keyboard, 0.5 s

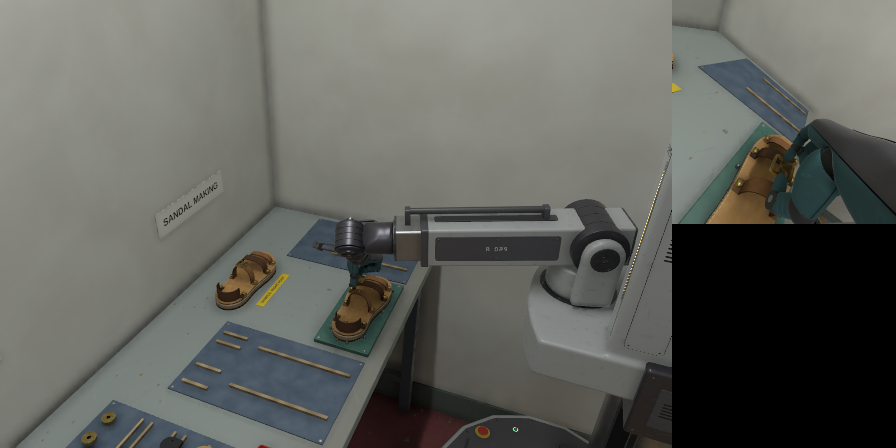R 57 849 1143, -1 100 1, 40 -1 92, 4, tips 18 29 104, 18 65 105, 7 32 70, -8 29 65, -17 31 56. Base. Camera 1758, 0 51 86, 100 0 0

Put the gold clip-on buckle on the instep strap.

> d2 s19 x4
